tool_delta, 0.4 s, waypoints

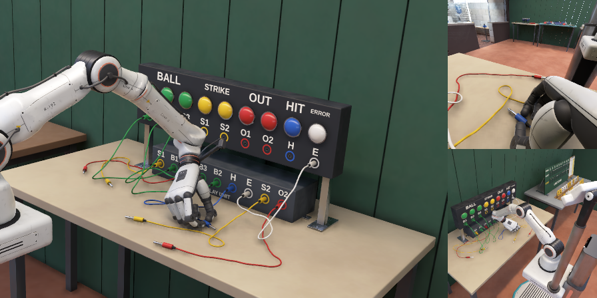R 1 759 1619, 45 86 -25, -48 0 -88, 5, tips 26 46 153, 26 82 155, 9 62 104, -14 57 92, -30 56 83. Base. Camera 755, 2 30 95, 100 -7 0

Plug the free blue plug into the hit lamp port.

R499501501500500500495t500516495i502485494m500499493r500500493l501501494 B500500500
